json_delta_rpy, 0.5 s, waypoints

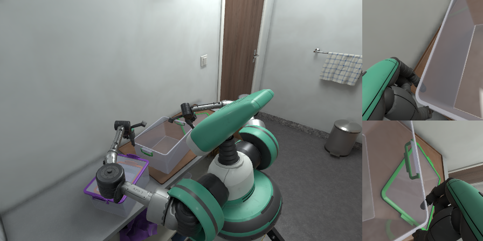R 504 -292 159, -20 -30 -93, 83 -56 0, 20, tips 11 24 123, 14 72 125, 6 45 63, -11 43 56, -22 42 51. L 669 42 152, -1 -3 -100, -84 54 -1, 12, tips 15 -28 123, 15 -65 124, 7 -45 62, -10 -43 56, -22 -42 51. Base. Camera -194 471 866, 61 -58 -54, -72 -70 -6

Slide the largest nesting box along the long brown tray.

{"right": {"position": {"x": 1.8, "y": 4.4, "z": 1.4}, "rotation": {"roll": 0.2, "pitch": -0.1, "yaw": 0.8}, "grip": 0.27, "thumb": {"thumb_x": 0.6, "thumb_y": -5.9, "thumb_z": 0.1}, "index": {"index_x": 0.1, "index_y": 4.8, "index_z": 0.1}, "middle": {"middle_x": 0.0, "middle_y": -0.5, "middle_z": 1.0}, "ring": {"ring_x": -0.2, "ring_y": 0.3, "ring_z": -0.1}, "little": {"little_x": 0.9, "little_y": -1.3, "little_z": 1.3}}, "left": {"position": {"x": -2.8, "y": -5.3, "z": -1.2}, "rotation": {"roll": -0.1, "pitch": 0.1, "yaw": 0.1}, "grip": 0.19, "thumb": {"thumb_x": 0.4, "thumb_y": 5.9, "thumb_z": 0.0}, "index": {"index_x": -0.3, "index_y": -5.9, "index_z": 0.2}, "middle": {"middle_x": 0.0, "middle_y": 0.7, "middle_z": 0.5}, "ring": {"ring_x": -0.1, "ring_y": -0.2, "ring_z": -0.1}, "little": {"little_x": 0.4, "little_y": 0.0, "little_z": -0.1}}, "base": {"forward": 0.0, "left": 0.3, "turn_left": 0.0}}
